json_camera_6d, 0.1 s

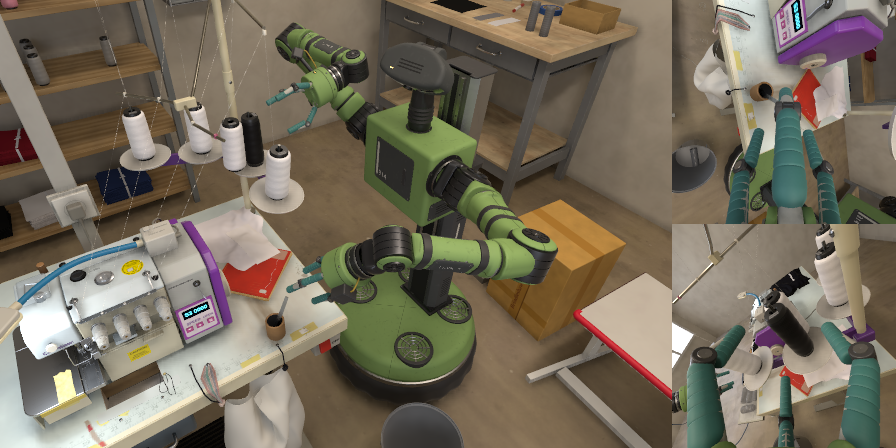R -136 -267 1088, -80 54 -24, -55 -53 65, 92. L -60 124 917, -68 36 64, -59 -79 -18, 60. Camera 1621, 0 -76 -65
{"right": {"position": [-0.136, -0.267, 1.088], "rotation": [-0.222, -0.653, -0.725, -0.551, -0.529, 0.645], "gripper": 0.092}, "left": {"position": [-0.060, 0.124, 0.917], "rotation": [-0.439, 0.497, -0.748, -0.588, -0.789, -0.179], "gripper": 0.060}}

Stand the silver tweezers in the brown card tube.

{"right": {"position": [-0.137, -0.266, 1.088], "rotation": [-0.222, -0.652, -0.725, -0.551, -0.529, 0.645], "gripper": 0.092}, "left": {"position": [-0.059, 0.122, 0.915], "rotation": [-0.441, 0.499, -0.746, -0.590, -0.788, -0.178], "gripper": 0.060}}
